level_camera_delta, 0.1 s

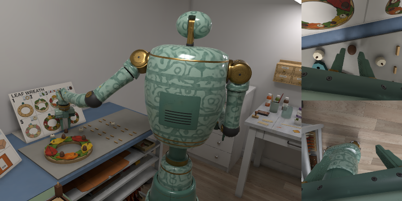R 467 741 1420, 0 100 0, 97 0 -25, 110. L -494 680 1340, 1 100 -1, 88 0 48, 31. Base. Camera 1530, 2 33 94, 100 -6 0

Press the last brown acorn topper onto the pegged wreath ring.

R500500500 L500512500500500500500 B500500500
